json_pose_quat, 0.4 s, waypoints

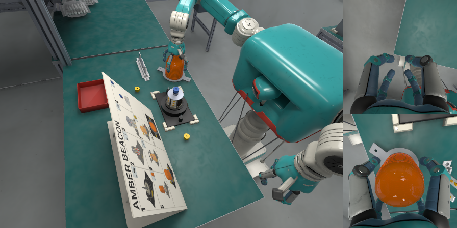R 368 -367 826, 0 0 -100, 55 -84 0, 106, tips 0 -60 124, 60 0 123, 0 60 123, -59 0 123. L 400 289 931, -1 1 -100, 81 -58 -1, 36, tips 0 25 123, 25 0 123, 0 -25 123, -25 0 123. Camera 733 271 1398, -30 -51 -81, -90 42 7
{"right": {"position": [0.368, -0.367, 0.826], "rotation": [0.001, 0.958, 0.285, -0.001], "gripper": 0.106, "thumb": [0.000, -0.060, 0.124], "index": [0.060, 0.000, 0.123], "middle": [0.000, 0.060, 0.123], "ring": [-0.059, 0.000, 0.123]}, "left": {"position": [0.400, 0.289, 0.931], "rotation": [0.004, -0.889, -0.458, 0.001], "gripper": 0.036, "thumb": [0.000, 0.025, 0.123], "index": [0.025, 0.000, 0.123], "middle": [0.000, -0.025, 0.123], "ring": [-0.025, 0.000, 0.123]}}

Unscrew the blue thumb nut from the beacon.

{"right": {"position": [0.368, -0.366, 0.885], "gripper": 0.107, "ring": [-0.060, 0.000, 0.123]}}
